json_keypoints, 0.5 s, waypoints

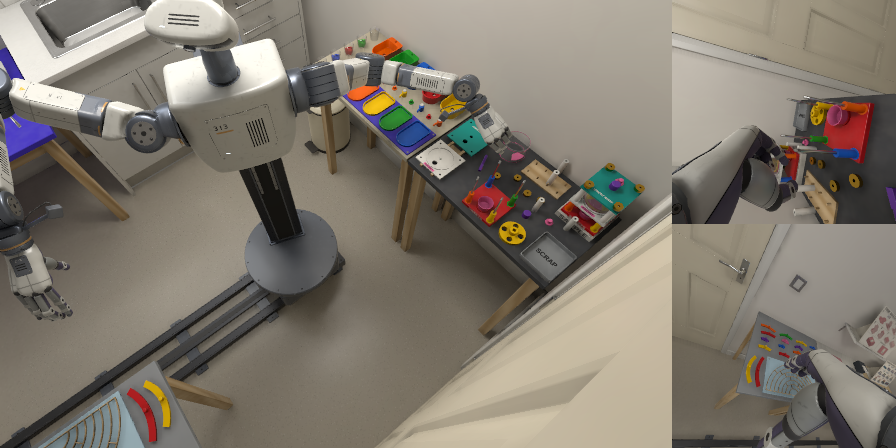R 390 -488 405, 0 0 -100, 100 0 0, 96, tips 15 -12 123, 21 106 124, 4 106 125, -13 107 122, -28 104 102. L 226 758 183, 23 57 -79, -97 18 -15, 12, tips 15 -27 124, 15 -66 125, 7 -44 74, -10 -40 66, -22 -39 60. Base. Camera 891 60 1276, -46 9 -88, 30 95 -6
{"right": {"points": [390.2, -487.8, 524.7, 332.2, -487.7, 404.7, 448.2, -487.7, 404.6], "thumb": [14.9, -12.0, 123.1], "index": [21.1, 105.6, 124.2], "middle": [3.9, 106.3, 125.3], "ring": [-12.6, 106.7, 121.6], "little": [-28.1, 104.4, 102.2]}, "left": {"points": [198.8, 689.5, 278.1, 210.2, 760.9, 180.9, 241.7, 755.0, 185.7], "thumb": [15.0, -27.2, 124.1], "index": [15.5, -65.8, 125.5], "middle": [6.5, -43.5, 74.0], "ring": [-10.0, -40.0, 65.9], "little": [-21.7, -38.9, 59.6]}, "base": [0.0, 0.0, 0.000]}

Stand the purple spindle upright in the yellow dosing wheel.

{"right": {"points": [390.2, -487.7, 524.7, 332.1, -487.6, 404.7, 448.1, -487.6, 404.7]}, "left": {"points": [174.9, 747.5, 282.9, 167.8, 768.4, 163.8, 199.3, 776.8, 167.9], "thumb": [15.1, -27.3, 124.1], "index": [15.4, -65.9, 124.7], "middle": [5.7, -43.5, 73.7], "ring": [-10.0, -39.9, 65.8], "little": [-21.5, -38.8, 59.7]}}
